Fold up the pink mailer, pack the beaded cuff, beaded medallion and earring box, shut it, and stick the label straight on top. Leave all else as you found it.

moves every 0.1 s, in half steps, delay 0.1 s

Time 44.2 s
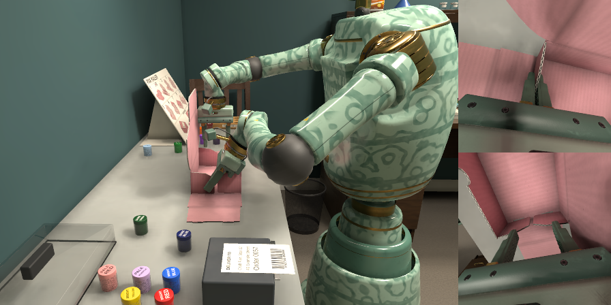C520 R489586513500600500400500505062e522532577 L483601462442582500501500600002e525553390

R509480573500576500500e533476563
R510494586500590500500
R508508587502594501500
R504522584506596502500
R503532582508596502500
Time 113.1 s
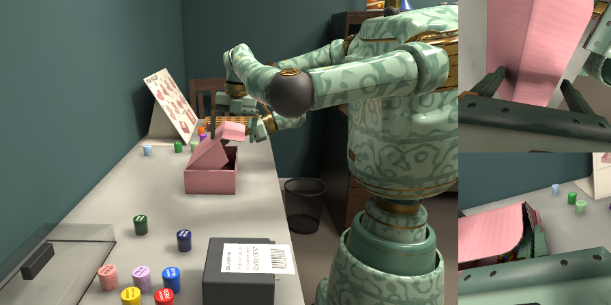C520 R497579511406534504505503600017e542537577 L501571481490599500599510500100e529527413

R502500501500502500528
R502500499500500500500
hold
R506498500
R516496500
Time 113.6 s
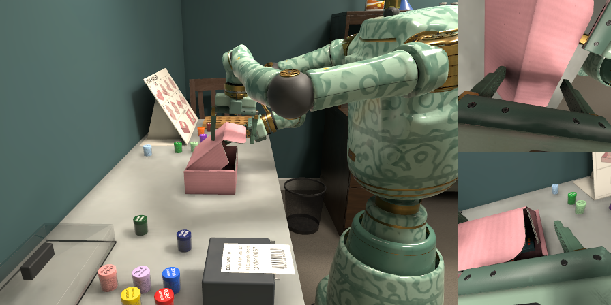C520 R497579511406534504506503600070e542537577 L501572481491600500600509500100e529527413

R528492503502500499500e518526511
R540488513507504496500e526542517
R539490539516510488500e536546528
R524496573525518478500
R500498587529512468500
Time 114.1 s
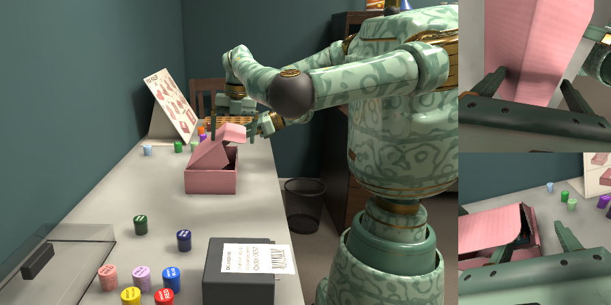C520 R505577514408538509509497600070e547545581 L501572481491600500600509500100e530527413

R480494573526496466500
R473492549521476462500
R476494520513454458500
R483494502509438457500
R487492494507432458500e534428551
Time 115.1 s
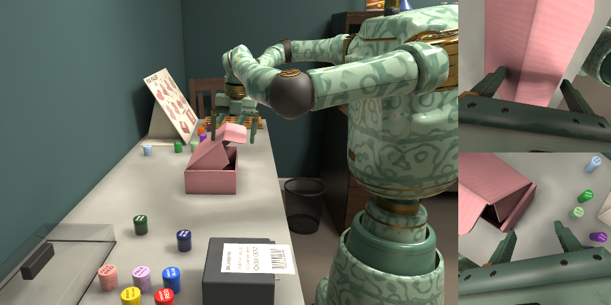C520 R497576528455586476428481567070e557517603 L501572481491600500600509500100e530527413

R474514466502424476500
R478520465502434478500
R483530464500450484500
R490538468500468492500
R497536481501486498500
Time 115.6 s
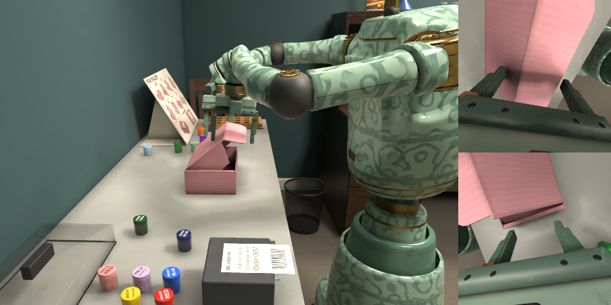C520 R490582519494593463401499512070e545520589 L501572481491600500600509500100e530527413

R501528490
R501520496
R501512498
hold
hold
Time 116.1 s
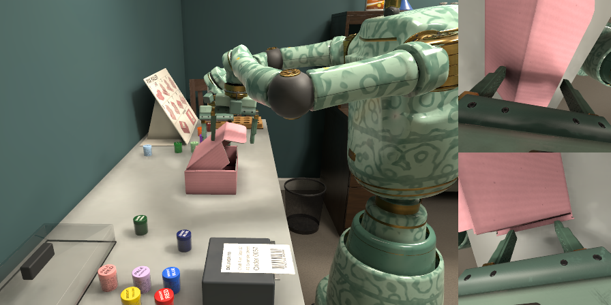C520 R489588516498593463400500506070e543524585 L501572481491600500600509500100e530527413

hold
L498506499500502508486
L494512498500504516500
R502504499502500501500 L490520499502506525500e509534490
L481526501500506529497
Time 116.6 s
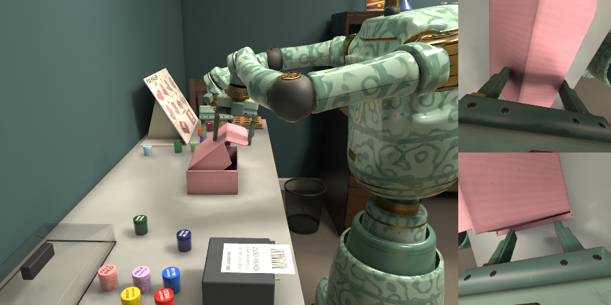C520 R489588516498593463400500506070e543524585 L501573481483598500598517498087e530529412

L475528500500504523500
L471530500500502515490
L468530502501500502500
L469538500499500489503
L469540500499498481500
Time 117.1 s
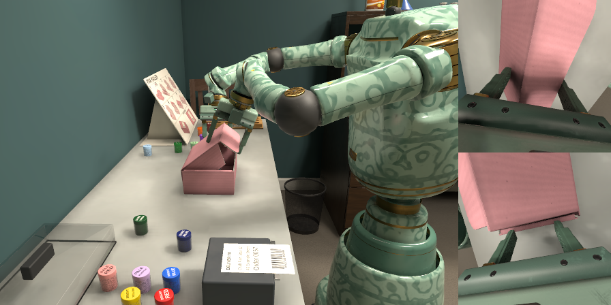C520 R490588516498593463400500506069e543524585 L494577481465593502593536495084e532536411

L469532500500498477500
L479528501500498475500
L488528499500498477500
L496526499499498481492
L501520498500498484504
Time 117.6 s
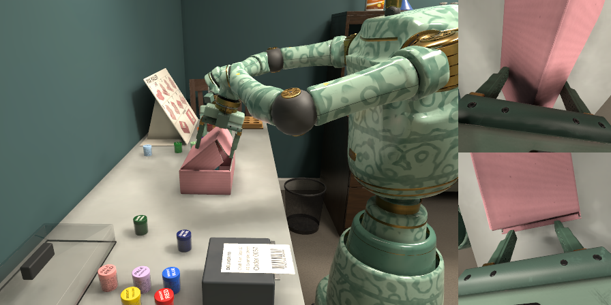C520 R490588516497593463400499506070e543524585 L488581482473596501596527495088e532537415

L502520499499500487510
hold
L502508499500500494490
hold
L504510499502500494493
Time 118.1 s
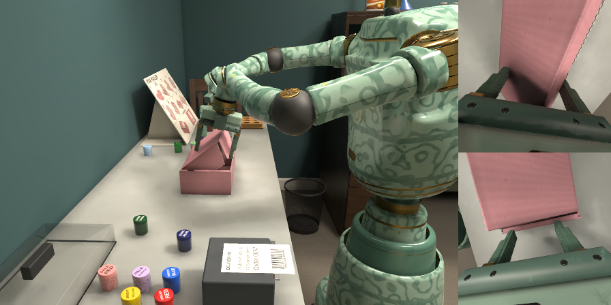C520 R489588516497593463400500506070e543524585 L487582482477597501597524495090e531537416

hold
hold
R500500500500500500500 L500500500500500500500
hold
hold
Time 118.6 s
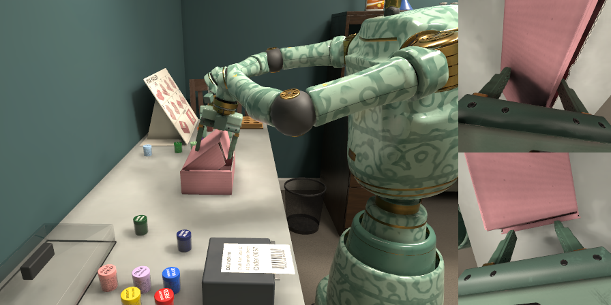C520 R489588516498593463400500506070e543524585 L487582481474597501597526495084e532537416

hold
hold
R500504500 L504508499500500494500
R502506501 L506512500499500489500
L506514500
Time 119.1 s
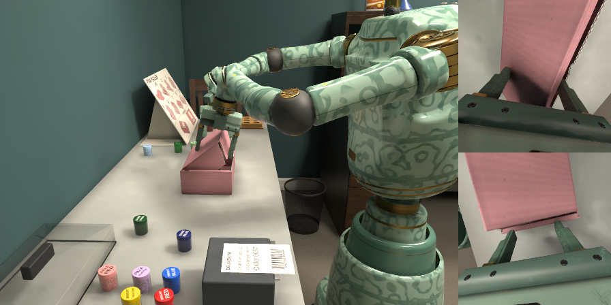C520 R489588516497593463400500506070e543524585 L487582481476597501597524495085e532537416

hold
hold
hold
R493484504500500500460 L502510499500500494503
R486456507500500500460
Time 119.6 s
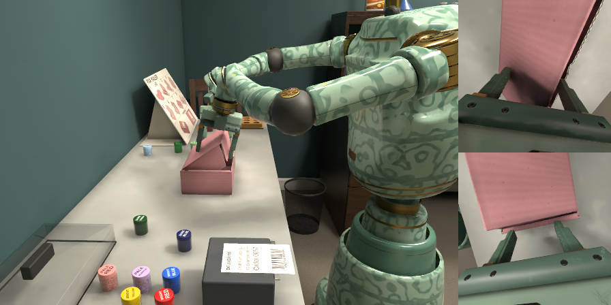C520 R490588516498593463400500506069e543524586 L488582481477597501597523495085e531537416

R481418503500500500460
R483398493500500500470 L502506499501500496497
R487408470
R494436447
R498468437
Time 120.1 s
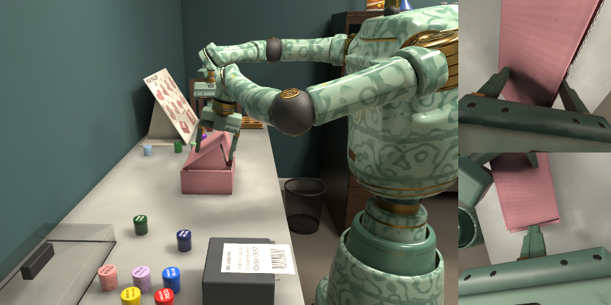C520 R485567513497593463400500506000e541515584 L488582481478598502597522495088e532537416

R503494443e481488462
R516512465
R526522486500500500500
R530530498
R527532501
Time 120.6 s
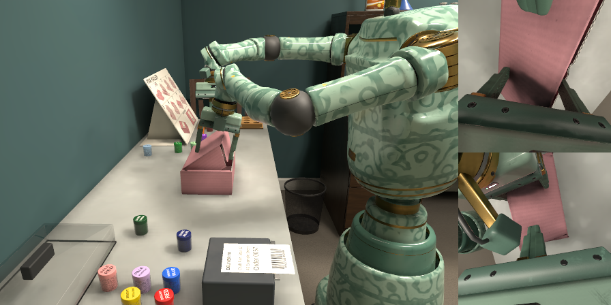C520 R489568503498593463400500506000e538513578 L488582481478598502597522495088e532537416

R523534500
R523536498 L504504499
R521540499 L510498501
R516540500 L516492500
R515540500 L523490498
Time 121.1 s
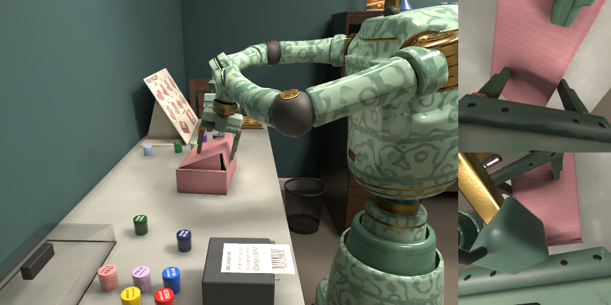C520 R495577503497593462400500506000e540517581 L489583481479598502598521495086e532537416

R508534500 L522486496
R506532500 L517474492
R506528502 L509460484
R504524501 L498446454499502498500
R502518501 L492436423501500498500
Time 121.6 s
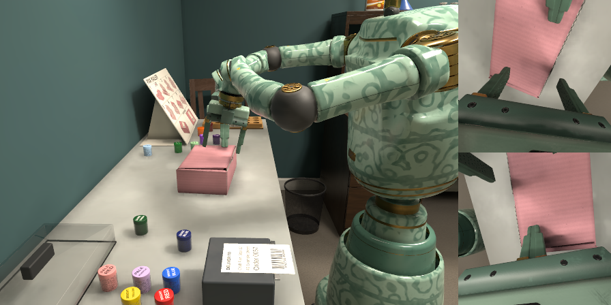C520 R496586503498593462400500506000e540522581 L493576478480598502598521495086e531534412

R500512500 L486446397501494502500
R500508500 L484462384503486505500
L484474376505480505500e540498403
L485482372506478508500
R501494502 L489488371506476510500
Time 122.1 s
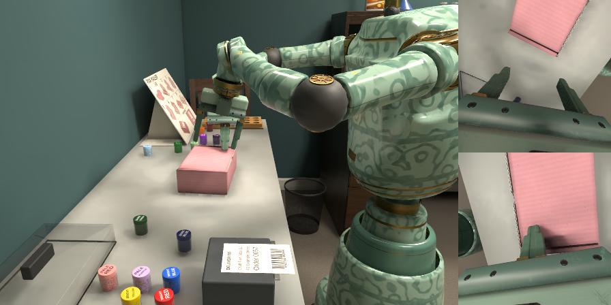C520 R496587503498593462400500506000e541524581 L489564449476597502597524506086e537527390

R501480504 L493490372506478510500
R500458508501506498500 L507496373505484512500
R500446516501514498500e505460514 L522500373504492516500
R495454528500534494500 L531504376502496517500
R490470537501554490500 L533506376502498517500
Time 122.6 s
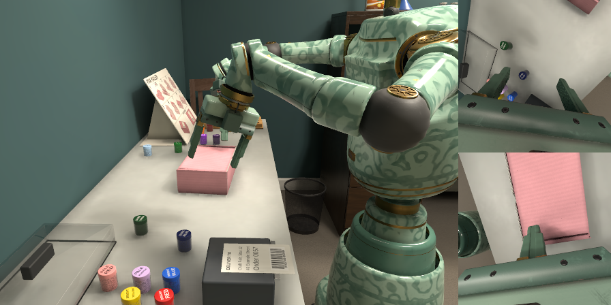C520 R496579506496593463401501514000e541519583 L490563415463593503591535521086e557528365

R486484546499566487500 L535506379502498517500
R485490548499572487500 L537506377499498518500
R485490548499576487500 L546504384495500519500
R485490548500576485500 L558504393490504522500
R485492550500576485500 L578504409481508526500
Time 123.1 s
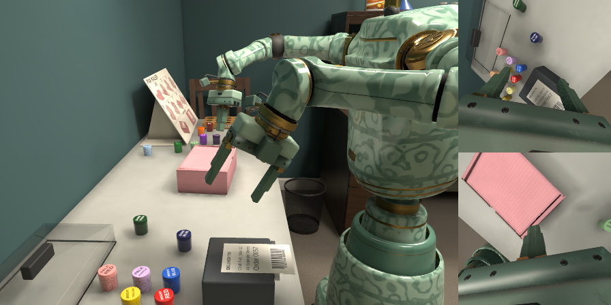C520 R492575517484594469430512570000e545512590 L501565383448585501584551521086e590519348

R487492550500576485500 L595502424471510530500
R487490548499574487500e509466506 L598502441470510533500e629424520
R488490546499570487500 L593508453474508536500e626474525
R491494533501554490500 L570520471485506540500e610526523
R496496522502534494500 L548530492495506540500e594570521
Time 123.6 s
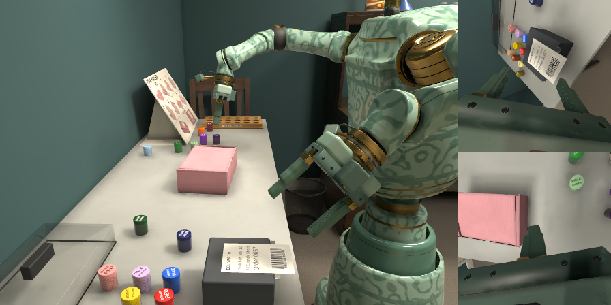C520 R488573530479596481490518598000e548504593 L525567366424564488565576500086e624499350

R496498514501522496500 L534536503500506539500e586596525
R498498508501512498500 L527532507501504533500e573594530
L520526510502502525500e555586533
L509514506500502515500e532550521
L503506503501502504500e509514506
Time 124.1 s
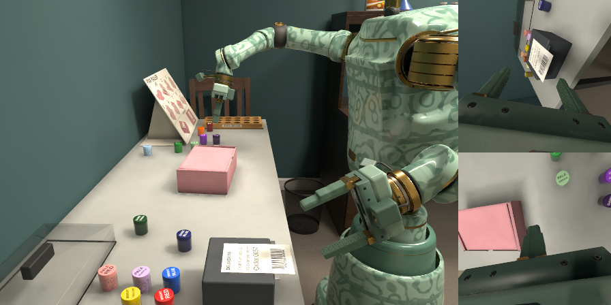C520 R488573533479596484505517598000e548502593 L532574367408538490539592498086e646521357

hold
hold
hold
R500498500500500500530 L500500500500500500460
L496508499500500500460
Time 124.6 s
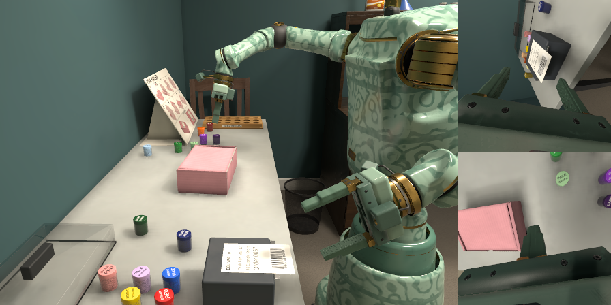C520 R488573533479596484504517598000e548502593 L532575367408538491538592498085e647523358

L490518499500500500460
L482532499500500500478
L478542498
L474536497
R502500501 L472526497
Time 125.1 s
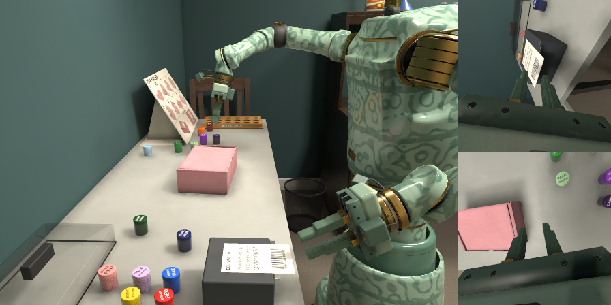C520 R487573533479596484504517598030e548502592 L528582366408538491538592498024e642528357

L472518497
L474514497e454488477
L480510497e452478477
L488506499e465478482
L494502500
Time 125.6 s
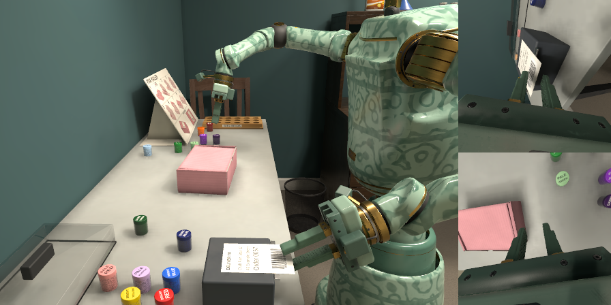C520 R488573533479596484504517598030e548502593 L521587365408538491538592498024e632529352

hold
hold
hold
L500500500500500500494
hold
L502500501500500500494
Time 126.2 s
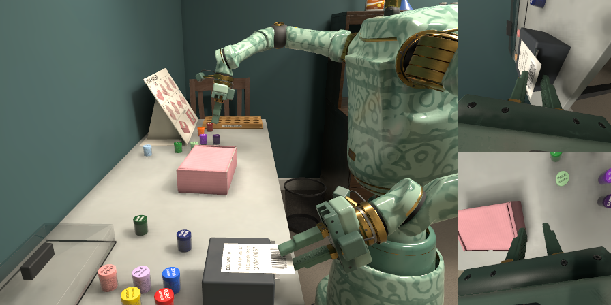C520 R488573533479596484504517598030e548502593 L520587366408538491538592499018e630528351

hold
L502498501500500500496
L500498500
L500502500500500500497
hold
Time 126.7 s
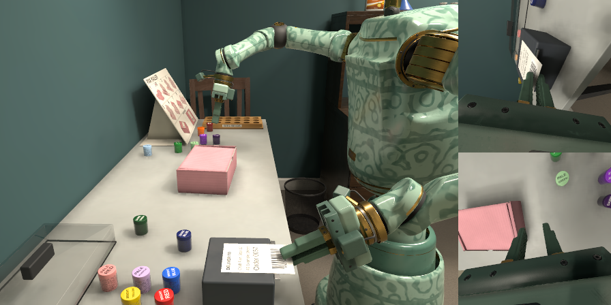C520 R488573533479596484504517598030e548502593 L520586366408538491538592499007e630528351

hold
hold
hold
L501508498499500496500
L501504498
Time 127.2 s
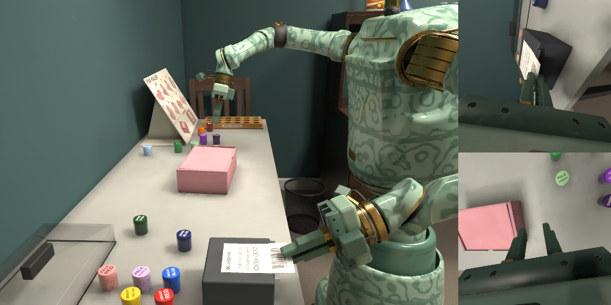C520 R488573533479596484504517598030e548502593 L520586366407536491537593498005e631529352

L501498498
L502488499
L504472499500500500497
L508454500500500506500
L514432502501500513500
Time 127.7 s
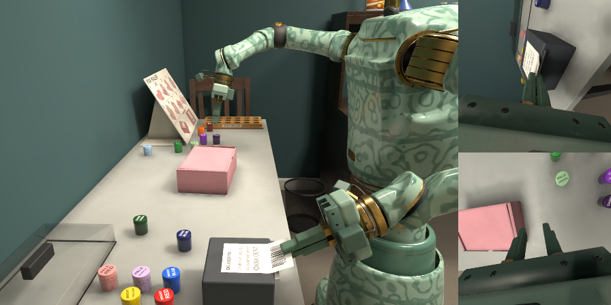C520 R487573533479596484505517598030e548502593 L520582366407537491537593498000e631526351

L504430516500500515500
L484444537500502515500
L463464562501504513500e451500481
L447482583500504508500e392482463
L439494597500506506500e345466461
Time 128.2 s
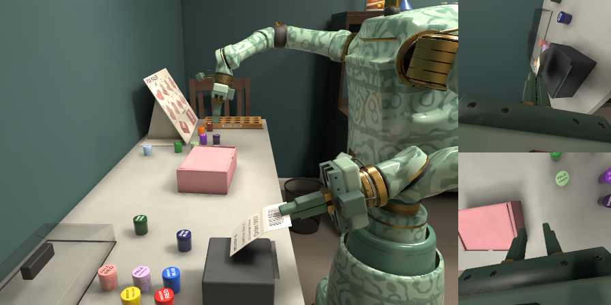C520 R488573533479596484504517598030e548502593 L518568373404526493526596499000e632524352

L435498603501506504500e319470479
L435498605501506504500e328484501
L437498605499506504500e343508520
L440498606499504504500e358522534
L450498609501504504500e372528546
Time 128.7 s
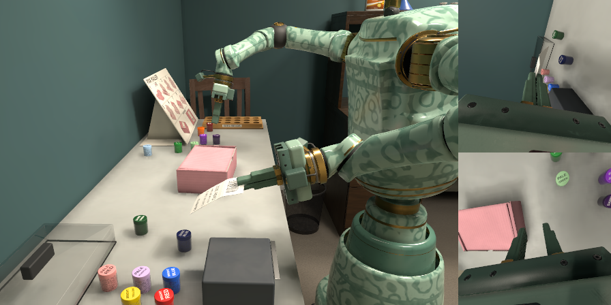C520 R488573533479596484504517598030e548502593 L501567400402522498522598498000e589520348

L464496612501504504500e381530557
L482498615501502504500e391538566
L491498618e400544579
L497498619499500504500e413552586
L497496621499500504500e423556595
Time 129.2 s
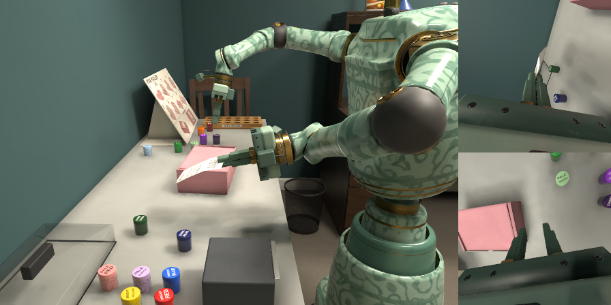C520 R487573533479596484505517598030e548502593 L492567430402518500518598498000e558529364

L497496621e434558600
L497498619501500502500e445556603
L498500615501500504500e457552606
L500504608e471544602
L503512596e481538592
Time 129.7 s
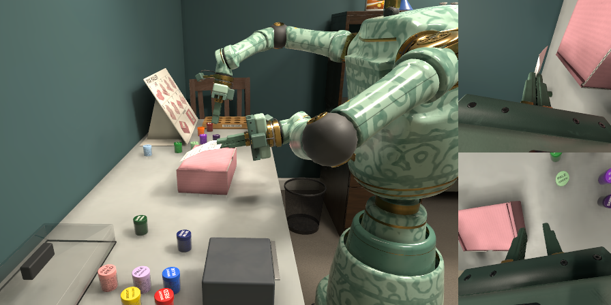C520 R487573533479596484505517598030e548502593 L491567462401516500516599498000e541544392

L504520586499502502500e488532584
L505524580e493528579
L505520568e499522566
L504516549e500514548
L503510526e499506527
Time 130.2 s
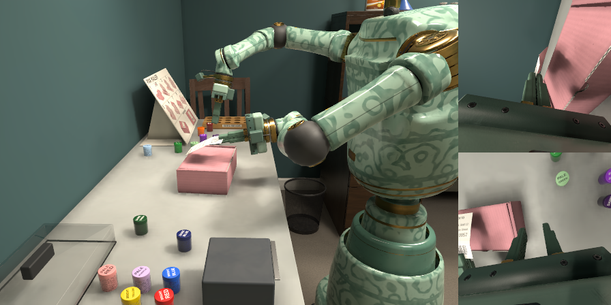C520 R487573533479596484504517598030e548502593 L491572485401515500515599498000e539553414

L502504509
hold
L500498500
hold
R498500491 L500500500
R492500477503502497500 L502504501
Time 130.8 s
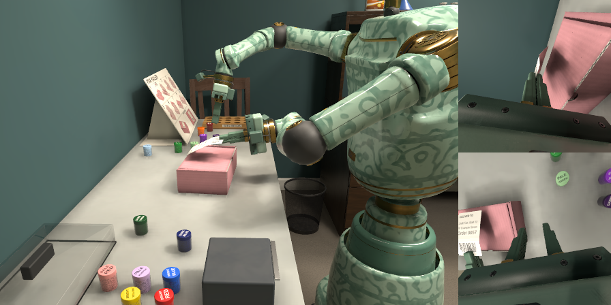C520 R488573533479596484504517598030e548502593 L492573489401515500515599498000e538553418

R484500452504502493500 L502512501
R476502427506504491500 L502518501
R472504412509504490500 L504522501
R469504407509504488500 L504522501501500502500
R469502407509506488500 L504520501
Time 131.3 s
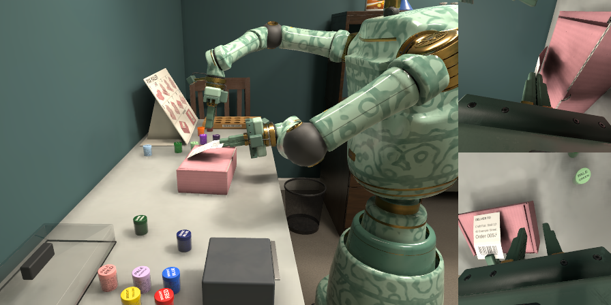C520 R482574519485598490508512599030e539502576 L492577489401515500515599498000e539555418

R469502409509506488500 L504514501
R469508413509504490500 L502508501
R472516420508504492500
R481528439505504495500
R490546466502502499500 L502498501
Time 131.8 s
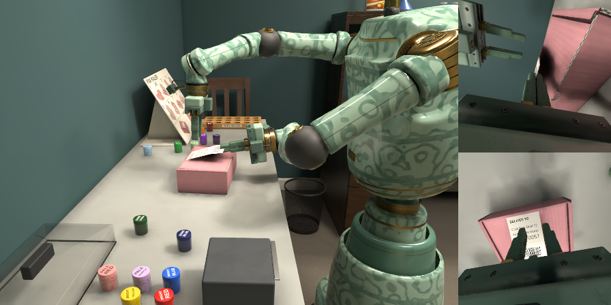C520 R474576495496600499514502599030e532509542 L492580489401514500514599499000e540557419

R496554491502500501500
R498546499
R498532499
R499520502
R499510502
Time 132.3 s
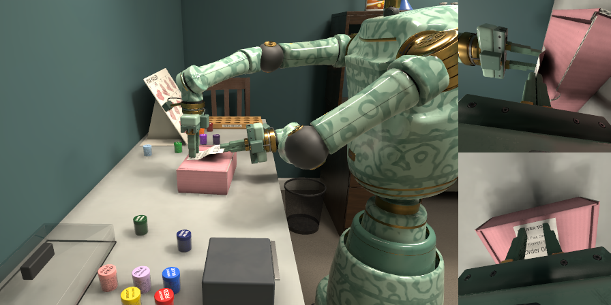C520 R473587490497600500514500599030e533518531 L492580489401514500514599498000e540557419

hold
hold
L502498501500498500514
hold
hold
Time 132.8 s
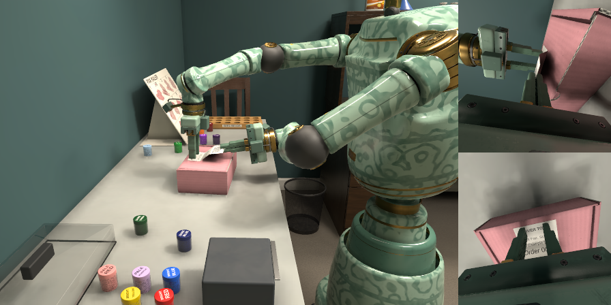C520 R473588490497600501514500599030e533518531 L492580489401514500514599498013e540557419

hold
L500500500
L506498500
L515496500
L526494495
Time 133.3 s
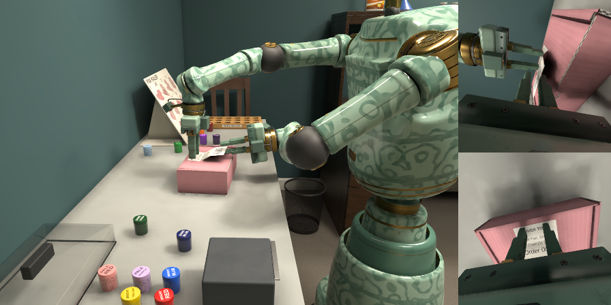C520 R473588490496600501514500599030e533518531 L493580489401514499514599498014e541557419

R499506502 L531492485e509508484
R502496501 L520488458e505496460
R508486500 L504484431500500500500e500482432
R526484497e493468533 L490482413499500496500e499466413
R543490495 L480482406499500489500e499450404
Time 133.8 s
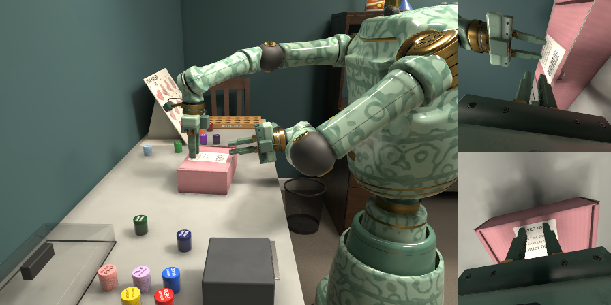C520 R473587490497600501514500599030e532517533 L498578481401515500515599498014e542557410

R536508495 L472484403496500482500e501436403
R517522498 L468488404497500479500e506428406
R504520499 L465488408499498473500e512420410
L461486413503498466500e518416418
R504498499 L455484422511498459500e524414426
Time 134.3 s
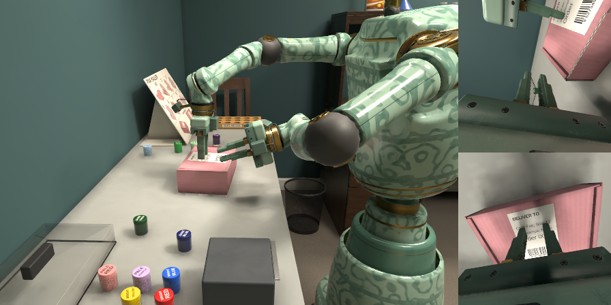C520 R480588490496600501514500599030e532513539 L491574456405531500531595497014e543540386

R511486499 L451482429519496453500
R528484495 L451478435522496450500
R543490493 L456476441521498452500
R535508495 L466478456519498462500
R515522498 L477486471513498475500
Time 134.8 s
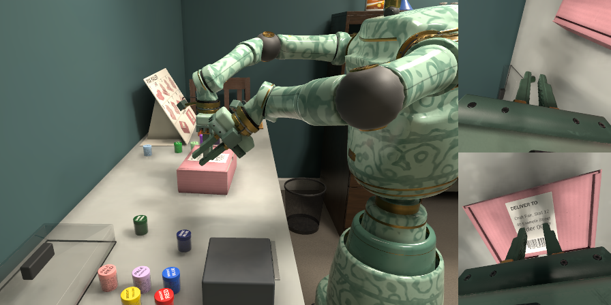C520 R485586489496600500514500599030e531510542 L478569437425566506566574511014e550520370

R504520501 L487492486506500487500
hold
R504498501 L501500498
R511486499
R528484495
